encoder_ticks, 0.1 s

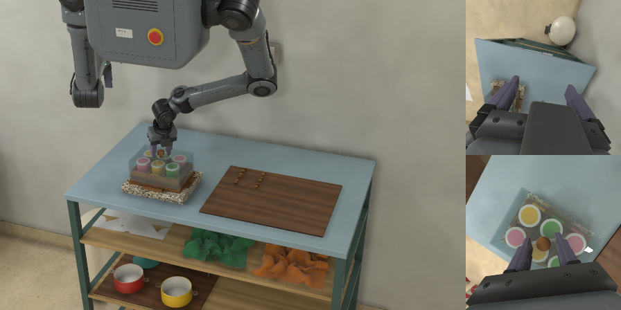R joints 35 8 -105 89 -26 -60 -88, 225 107 145, 26 23 -94, 67 -74 0, 46. L joints -2 3 22 105 14 -105 57, 386 417 277, 1 -1 -100, 100 3 1, 94. Torso joints 772. Base. Camera -1598 -791 1288, 82 28 -50, 32 -95 0
2444,2142,849,3065,1756,1361,1043,46,2031,2077,2295,3242,2206,856,2695,94,772,0,0,2048

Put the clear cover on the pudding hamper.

2442,2147,861,3080,1741,1350,1047,46,2031,2077,2295,3242,2206,856,2695,94,772,0,0,2048
